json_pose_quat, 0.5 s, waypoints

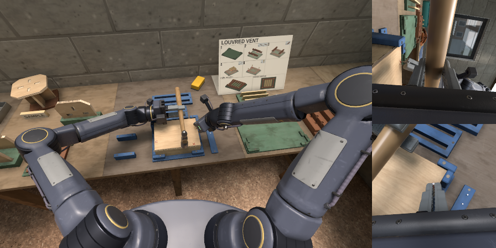R 498 -52 97, 44 40 -80, 68 -74 1, 3. L 528 16 151, 13 -99 0, 5 0 100, 28. Base. Head 0 53. Camera 47 1 700, 60 0 -80, 0 -100 0
{"right": {"position": [0.498, -0.052, 0.097], "rotation": [0.112, -0.884, -0.345, -0.294], "gripper": 0.003}, "left": {"position": [0.528, 0.016, 0.151], "rotation": [0.705, 0.705, 0.063, 0.028], "gripper": 0.028}, "base": [0.000, 0.000, 0.000], "head": [-0.001, 0.930]}

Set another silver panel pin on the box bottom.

{"right": {"position": [0.497, -0.053, 0.090], "rotation": [0.123, -0.875, -0.342, -0.319], "gripper": 0.004}, "left": {"position": [0.528, 0.016, 0.152], "rotation": [0.706, 0.704, 0.069, 0.022], "gripper": 0.000}}
